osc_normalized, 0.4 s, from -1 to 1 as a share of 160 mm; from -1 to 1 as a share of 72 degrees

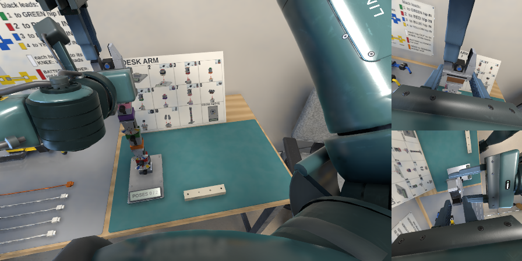R 501 -45 426, -1 -2 -100, -95 32 0, 26. L 489 -63 374, 91 -32 -26, -32 -95 3, 57. Base. Head -30 45. Camera 100 -41 559, 61 -35 -71, -50 -87 0

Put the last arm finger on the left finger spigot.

[-0.037, -0.007, 0.374, 0.022, 0.067, -0.104, 0.53, 0.000, 0.000, 0.000, 0.000, 0.000, 0.000, 0.14, 0.000, 0.000, 0.000, 0.000, 0.000]
